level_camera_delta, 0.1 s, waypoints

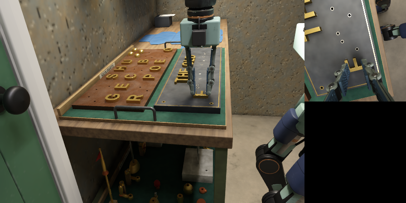R 109 291 635, 0 100 -1, 97 0 -25, 30. Base. Camera 1202, -4 46 89, 100 9 0

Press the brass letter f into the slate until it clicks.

R492488515500498500505 B500500500
